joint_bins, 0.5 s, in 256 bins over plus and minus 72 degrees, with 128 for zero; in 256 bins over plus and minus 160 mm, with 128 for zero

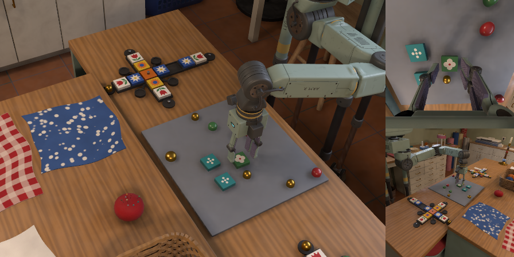R joints -70 101 80 103 77 97 73, 694 142 48, 0 0 -100, -95 32 0, 48. Torso joints 553. Camera 1446 625 1054, -52 -45 -73, -70 72 5

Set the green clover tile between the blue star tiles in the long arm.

128 126 130 129 131 126 128 102 128
